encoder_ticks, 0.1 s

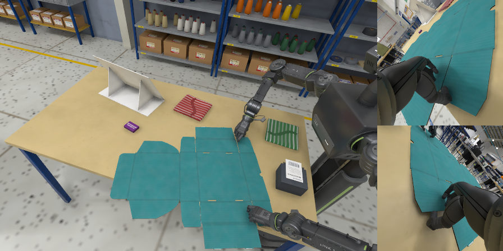R joints 58 66 -95 120 55 -26 6, 400 -163 4, 5 7 -100, 54 84 9, 26, tips 20 14 89, 13 68 91, 5 37 63, -8 34 56, -18 33 50. L joints 64 83 -105 118 56 -15 12, 396 289 3, 6 -6 -100, -77 63 -9, 25, tips 17 -15 89, 13 -68 91, 5 -36 63, -8 -34 56, -18 -33 50. Torso joints 717. Base. Camera 732 633 906, -2 -70 -72, -100 -4 7
2710,2804,963,3412,2676,1756,2118,26,20,14,89,13,68,91,5,37,63,-8,34,56,-18,33,50,2779,2993,851,3390,2684,1881,2180,25,17,-15,89,13,-68,91,5,-36,63,-8,-34,56,-18,-33,50,717,0,0,2048

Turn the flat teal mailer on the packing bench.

2686,2813,975,3440,2622,1746,2167,25,19,13,89,13,68,91,5,37,63,-8,34,56,-18,33,50,2781,2995,851,3382,2694,1886,2175,28,14,-11,90,13,-68,92,5,-36,63,-8,-34,56,-18,-33,51,717,0,0,2048
